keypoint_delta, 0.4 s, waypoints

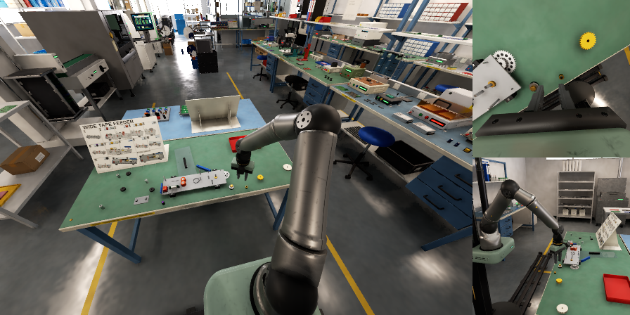R 33 678 545, -1 100 1, 96 1 -30, 30. Base. Camera 1566, 0 70 72, 100 0 0

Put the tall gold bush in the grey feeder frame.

R524512492501500499501500499
